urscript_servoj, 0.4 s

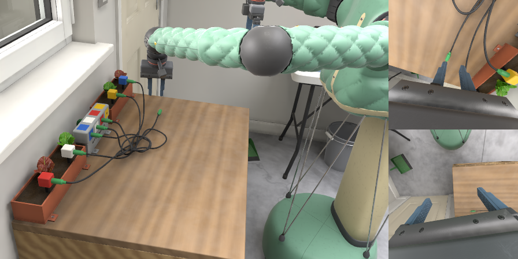R joints 91 41 -75 138 -78 100 -82, 482 -80 302, 0 0 -100, 0 100 0, 110. L joints 96 31 -107 94 98 -67 -28, 824 43 108, 1 -17 -99, 100 3 0, 30. Torso joints 634. Camera 778 1307 710, -7 -86 -51, -100 4 8
servoj([1.5952, 0.7162, -1.3133, 2.4030, -1.3620, 1.7426, -1.4353]) # right
rq_move(0) # right
servoj([1.6748, 0.5369, -1.8704, 1.6401, 1.7148, -1.1632, -0.4873]) # left
rq_move(185) # left
set_torso([0.634])

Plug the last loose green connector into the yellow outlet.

servoj([1.5909, 0.7170, -1.3166, 2.4058, -1.3688, 1.7402, -1.4346]) # right
servoj([1.6064, 0.5051, -1.8781, 1.6218, 1.6904, -1.1322, -0.6677]) # left
set_torso([0.637])
